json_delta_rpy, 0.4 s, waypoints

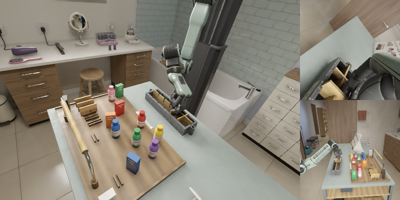R 479 254 76, 26 2 -97, 8 100 4, 0, tips 20 46 149, 31 65 150, 9 65 150, -14 52 67. Base. Camera 966 550 527, -57 -55 -61, -75 65 12

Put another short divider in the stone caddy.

{"arm": {"position": {"x": 0.1, "y": 0.2, "z": -13.5}, "thumb": {"thumb_x": 1.7, "thumb_y": 13.9, "thumb_z": -4.8}, "index": {"index_x": -1.7, "index_y": -7.3, "index_z": -2.8}, "middle": {"middle_x": -1.3, "middle_y": -7.2, "middle_z": -3.2}, "ring": {"ring_x": 0.0, "ring_y": 0.0, "ring_z": -0.1}}}
